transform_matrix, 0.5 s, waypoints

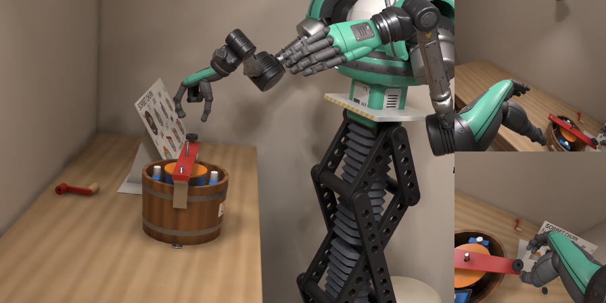R 525 -10 267, 4 4 -100, 75 -66 1, 47, tips 15 16 125, 24 78 125, 7 78 125, -10 40 64, -21 39 58. L 439 411 488, 36 -68 -63, -91 -42 -6, 96, tips 15 12 123, 21 -106 124, 4 -106 125, -13 -107 122, -28 -104 102. Base. Camera 1021 1459 645, -36 -89 -29, -93 35 8
right matrix: 0.662 0.748 0.042 0.525 0.747 -0.663 0.038 -0.010 0.056 0.006 -0.998 0.267; gripper: 0.047; thumb: 0.015 0.016 0.125; index: 0.024 0.078 0.125; middle: 0.007 0.078 0.125; ring: -0.010 0.040 0.064; little: -0.021 0.039 0.058
left matrix: 0.224 -0.905 0.361 0.439 -0.596 -0.420 -0.684 0.411 0.771 -0.062 -0.634 0.488; gripper: 0.096; thumb: 0.015 0.012 0.123; index: 0.021 -0.106 0.124; middle: 0.004 -0.106 0.125; ring: -0.013 -0.107 0.122; little: -0.028 -0.104 0.102
base: 0.000 0.000 0.000

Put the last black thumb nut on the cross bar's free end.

right matrix: 0.662 0.749 0.041 0.526 0.748 -0.663 0.037 -0.010 0.055 0.006 -0.998 0.271; ring: -0.010 0.040 0.066; little: -0.021 0.039 0.060
left index: 0.022 -0.106 0.124; middle: 0.005 -0.106 0.125; ring: -0.013 -0.087 0.123; little: -0.027 -0.096 0.106
